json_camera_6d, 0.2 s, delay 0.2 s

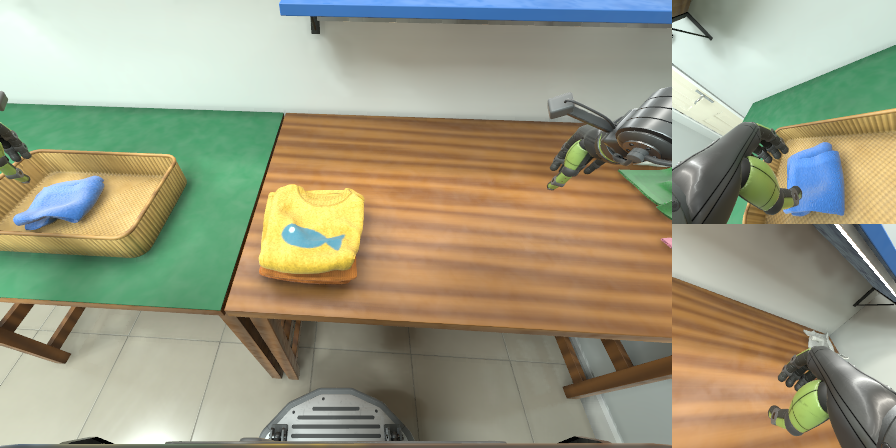R 416 -93 540, 0 51 86, 54 -72 43, 35, tips 15 22 124, 21 72 126, 4 72 126, -12 72 122, -28 75 109. L -588 -110 535, -7 52 85, 51 75 -42, 48, tips 15 -16 124, 21 -79 125, 4 -79 125, -13 -80 122, -27 -82 109. Base. Head 0 52. Camera 491, 0 -62 -78
{"right": {"position": [0.416, -0.093, 0.540], "rotation": [-0.844, -0.462, 0.274, 0.537, -0.723, 0.434], "gripper": 0.035, "thumb": [0.015, 0.022, 0.124], "index": [0.021, 0.072, 0.126], "middle": [0.004, 0.072, 0.126], "ring": [-0.012, 0.072, 0.122], "little": [-0.028, 0.075, 0.109]}, "left": {"position": [-0.588, -0.110, 0.535], "rotation": [0.860, -0.403, 0.315, 0.507, 0.751, -0.424], "gripper": 0.048, "thumb": [0.015, -0.016, 0.124], "index": [0.021, -0.079, 0.125], "middle": [0.004, -0.079, 0.125], "ring": [-0.013, -0.080, 0.122], "little": [-0.027, -0.082, 0.109]}, "base": [0.000, 0.000, 0.000], "head": [-0.001, 0.899]}

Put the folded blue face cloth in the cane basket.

{"right": {"position": [0.416, -0.093, 0.541], "rotation": [-0.844, -0.463, 0.273, 0.537, -0.723, 0.435], "gripper": 0.035, "thumb": [0.015, 0.021, 0.125], "index": [0.021, 0.072, 0.126], "middle": [0.004, 0.072, 0.126], "ring": [-0.012, 0.072, 0.122], "little": [-0.028, 0.075, 0.109]}, "left": {"position": [-0.581, -0.109, 0.550], "rotation": [0.675, -0.580, 0.456, 0.730, 0.614, -0.301], "gripper": 0.049, "thumb": [0.015, -0.015, 0.124], "index": [0.021, -0.080, 0.125], "middle": [0.004, -0.079, 0.125], "ring": [-0.013, -0.080, 0.122], "little": [-0.027, -0.082, 0.110]}, "base": [0.000, 0.000, 0.000], "head": [0.001, 0.899]}
